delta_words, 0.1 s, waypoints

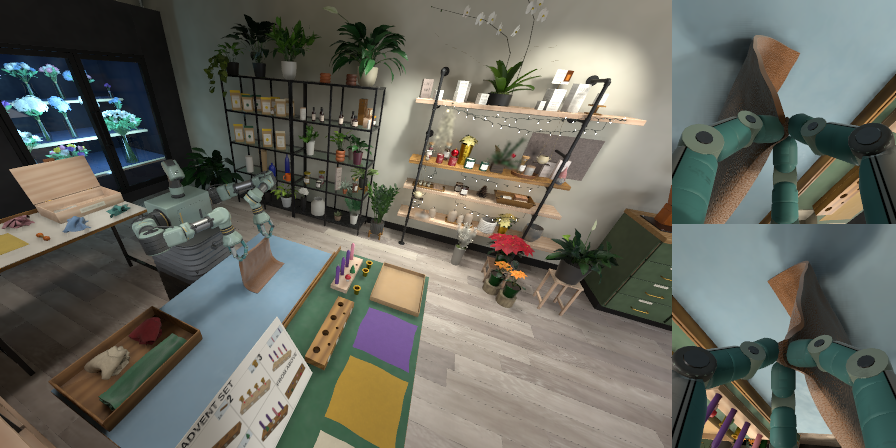R -434 840 1006, 32 94 -13, -11 17 98, 6, tips 0 -12 144, 8 5 143, -10 5 144. L -346 838 1221, 31 94 -13, 76 -17 62, 4, tips 0 11 145, 8 -4 143, -9 -4 144. Base. Camera 1039, 3 51 86, 100 -6 0

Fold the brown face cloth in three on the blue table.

R left 31 down 29 away 12 tipleft 2 close 6t500511495i488493492m513492491 L left 30 down 29 away 13 tipaway 1 tipleft 2 close 4t500488494i486508492m515508490
